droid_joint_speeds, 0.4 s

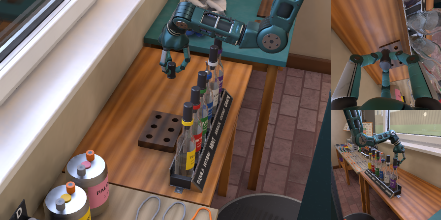R joints -14 5 98 -32 -77 -126, 455 34 195, 1 0 -100, -77 63 -1, 21, tips 0 -19 151, 15 9 151, -17 10 152. Torso joints 826. Base. Camera -208 1405 1174, 36 -71 -60, -88 -46 3

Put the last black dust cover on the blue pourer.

[-0.15, -0.14, 0.96, -0.03, -0.77, -0.33, 0.96, 0.000, 0.000, 0.000, 0.000, 0.000, 0.000, 0.000, 0.000, 0.000, 0.000, 0.000, 0.000, 0.000]
